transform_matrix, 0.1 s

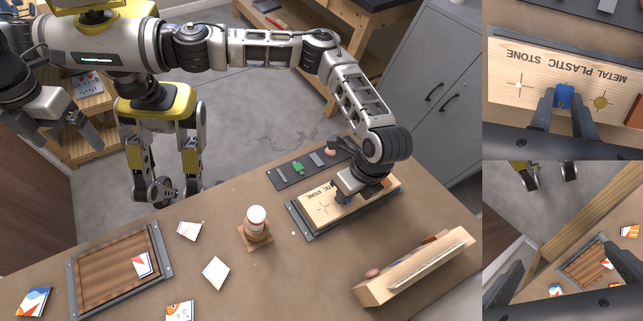R 340 31 243, 0 0 -100, 0 100 0, 110. L 314 614 62, 0 0 -100, -52 85 0, 23. Base. Camera 591 395 613, -54 -7 -84, -10 99 -1
right matrix: -1.000 0.000 0.000 0.340 0.000 1.000 0.000 0.031 0.000 0.000 -1.000 0.243; gripper: 0.110
left matrix: -0.852 -0.524 -0.003 0.314 -0.524 0.852 0.000 0.614 0.003 0.001 -1.000 0.062; gripper: 0.023
base: 0.000 0.000 0.000

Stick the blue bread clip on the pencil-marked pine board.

left matrix: -0.852 -0.524 -0.003 0.314 -0.524 0.852 -0.001 0.614 0.003 0.001 -1.000 0.058; gripper: 0.020
